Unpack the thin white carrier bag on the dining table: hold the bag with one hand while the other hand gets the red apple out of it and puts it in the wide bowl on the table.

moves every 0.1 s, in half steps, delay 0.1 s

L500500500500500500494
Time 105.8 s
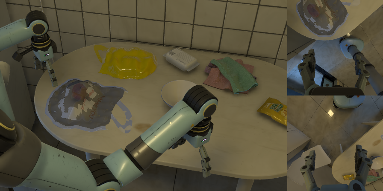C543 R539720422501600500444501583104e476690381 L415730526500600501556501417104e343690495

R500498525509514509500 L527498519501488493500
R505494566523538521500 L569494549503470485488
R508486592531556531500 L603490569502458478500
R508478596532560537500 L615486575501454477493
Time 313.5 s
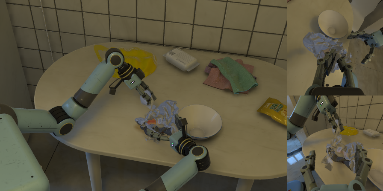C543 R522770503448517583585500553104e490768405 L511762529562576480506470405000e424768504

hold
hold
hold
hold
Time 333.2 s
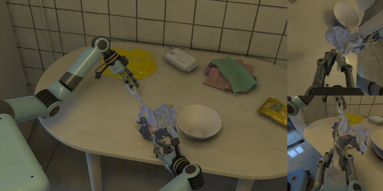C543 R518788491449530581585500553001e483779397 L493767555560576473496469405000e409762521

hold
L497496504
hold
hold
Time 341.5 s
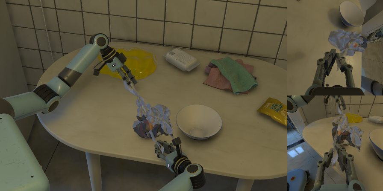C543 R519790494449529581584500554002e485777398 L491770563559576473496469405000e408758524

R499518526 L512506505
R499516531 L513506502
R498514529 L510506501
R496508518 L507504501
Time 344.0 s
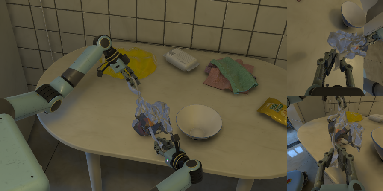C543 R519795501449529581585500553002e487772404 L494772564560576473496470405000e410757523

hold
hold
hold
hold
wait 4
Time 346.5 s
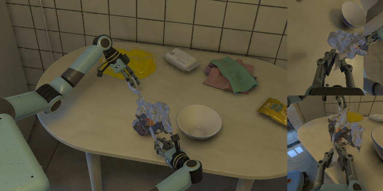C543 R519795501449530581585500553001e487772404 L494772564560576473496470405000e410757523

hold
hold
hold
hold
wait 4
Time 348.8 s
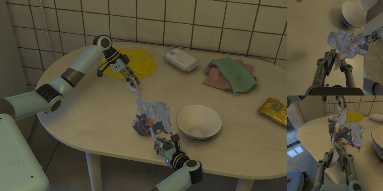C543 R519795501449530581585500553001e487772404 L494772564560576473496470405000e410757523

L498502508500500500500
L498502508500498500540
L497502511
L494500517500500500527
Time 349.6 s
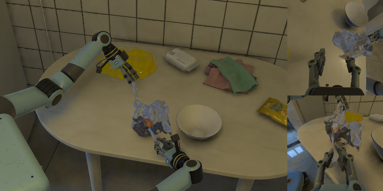C543 R519795501449530581585500553001e487772404 L492772572559576473496469405063e411751526

L531498501514478517500
L553504475522468527500
L564510455527462531500
L570510449527460531500
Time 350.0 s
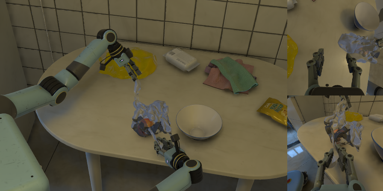C543 R519795501449530581585500553001e487772404 L498772574553584487512478403066e418749523

L569510448527458531500
L566506449526462529500
L542502465518476520500
L516500484508490507500
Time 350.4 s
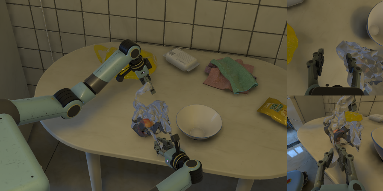C543 R519795501449530581584500554001e487772404 L511774564533593515541500409066e434750508

hold
hold
hold
L499498498
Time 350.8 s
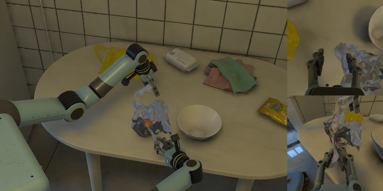C543 R519795501449530581584500553001e487772404 L513774562530593520545505411066e437750505

hold
hold
L500498500
hold
hold
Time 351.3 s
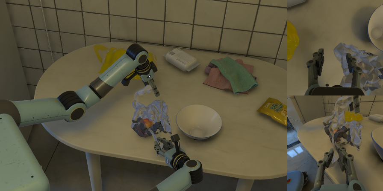C543 R519795501449530581585500553001e487772404 L513774562530593520545505411066e437750505

hold
hold
hold
hold
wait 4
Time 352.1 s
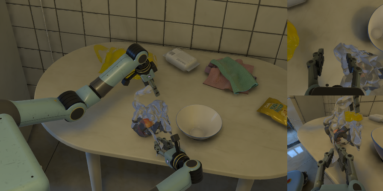C543 R519795501449530581585500553001e487772404 L513774562530593520545505411066e437750505

hold
hold
hold
hold
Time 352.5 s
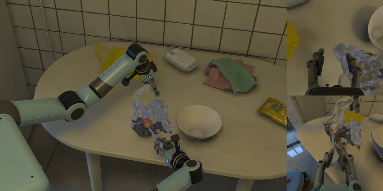C543 R519795501449530581585500553001e487772404 L513774562530593520545505411066e437750505

hold
hold
hold
hold
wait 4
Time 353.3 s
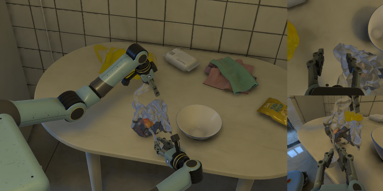C543 R519795501449530581585500553001e487772404 L513774562530593520545505411066e437750505

hold
hold
hold
hold
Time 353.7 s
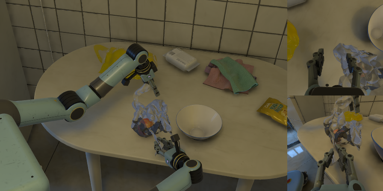C543 R519795501449530581585500553001e487772404 L513774562530593520545505411066e437750505

hold
hold
hold
hold
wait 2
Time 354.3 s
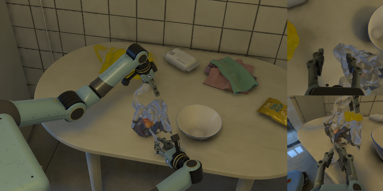C543 R519795501449530581585500553001e487772404 L513774562530593520545505411066e437750505

hold
hold
hold
hold
hold
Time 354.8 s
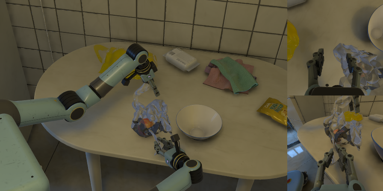C543 R519795501449530581585500553001e487772404 L513774562530593520545505411066e437750505

hold
hold
hold
hold
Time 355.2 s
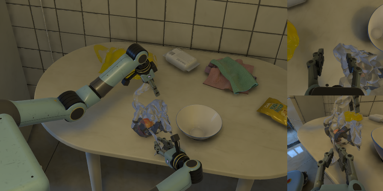C543 R519795501449530581585500553001e487772404 L513774562530593520545505411066e437750505

L499520503499522494500
L500542504498544488503
L499556507497556483500
L503552505497556483500
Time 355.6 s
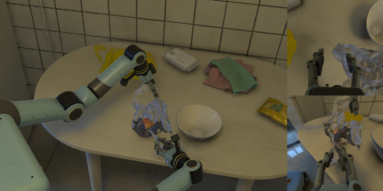C543 R519795501449530581585500553001e487772404 L514778562536592515531503405067e434752507

L504552500498544488500
L510550497500528491500
L513550495500514496500
L518550495
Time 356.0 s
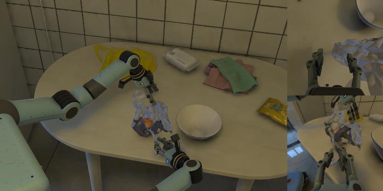C543 R519795501449530581585500553001e487772404 L515789563546589501501500400069e430754511

L521550493
L520546491500500500483
L512530493
hold
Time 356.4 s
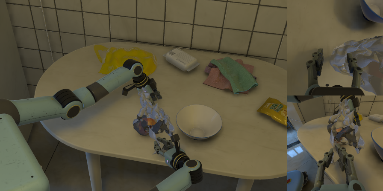C543 R519795501449530581585500553002e487772404 L519799562547588499498500400066e432751510

hold
L500504500502500499483
hold
L500502500
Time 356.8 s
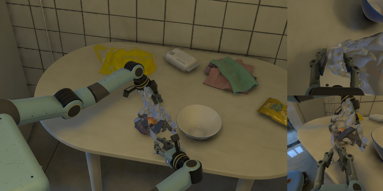C543 R519795501449529581585500553002e487772404 L520800561547588499498500400046e432751510

hold
L498502501501498502490
L498502501501498502490
L500500500500500500490
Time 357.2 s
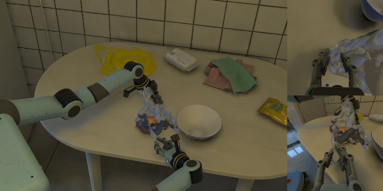C543 R519795501449529581585500553002e487772404 L520800562547588499498500400030e432751510

L499500498500500500500
hold
L499502498500500500497
L500500500500500500500
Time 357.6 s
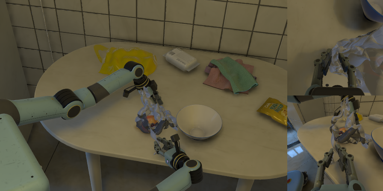C543 R519795501449530581585500553002e487772404 L520800561547588499498500400021e432751510

hold
L500500500500500500490
L500500500500500500490
L500500500500500500492
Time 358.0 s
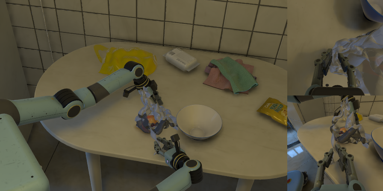C543 R519795501449530581585500553002e487772404 L520800561547588499498500400015e432751510

hold
hold
L499502498501500502497
hold
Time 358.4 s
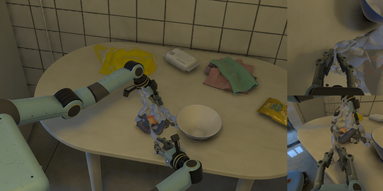C543 R519795501449529581585500553001e487772404 L520800562547588499498500400009e432750510

hold
L497500499
L492486502
L487468505
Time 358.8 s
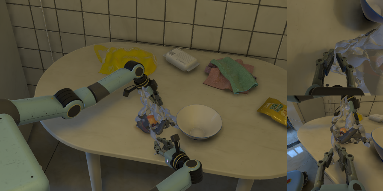C543 R519795501449529581585500553001e487772404 L520799562547588499498500400006e433750510

L484452509
L484448509
L487464505
L494486501499500498495
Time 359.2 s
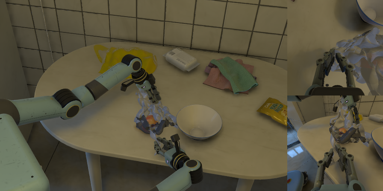C543 R519795501449529581584500553001e487772404 L517791563547588499498500400002e431752511

hold
L500500500500500500500
hold
hold
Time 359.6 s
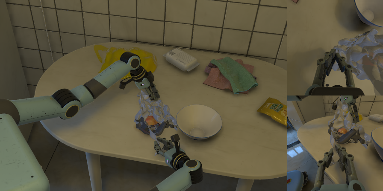C543 R519795501449530581585500553001e487772404 L516790563547588499498500400000e430752511

hold
hold
hold
hold
hold
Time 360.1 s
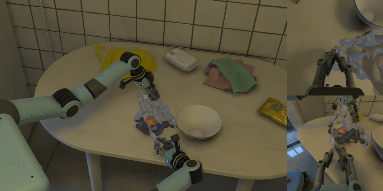C543 R519795501449530581585500553001e487772404 L516790563547588499498500400000e430752511

hold
hold
hold
hold
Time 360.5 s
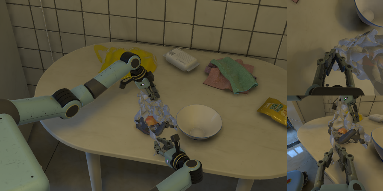C543 R519795501449530581585500553001e487772404 L516790563547588499498500400000e430752511

hold
hold
L492500493499500503524
L483500486500500504540
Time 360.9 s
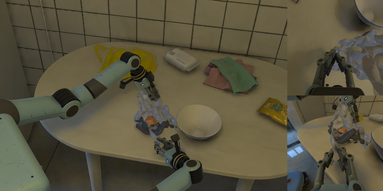C543 R519795501449529581585500553001e487772404 L516790563547588499498500400000e430752511

L479500482501500506540
L479500482501500506540
L482504485498500505540
L488510486498500505540
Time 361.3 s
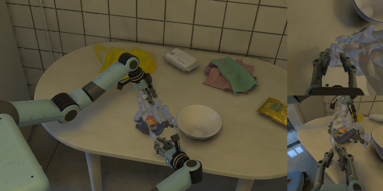C543 R519795501449529581584500554001e487772404 L512790560544590500498501400037e428757509

L494518490498500505527
L500524491
L506532494
L511540496
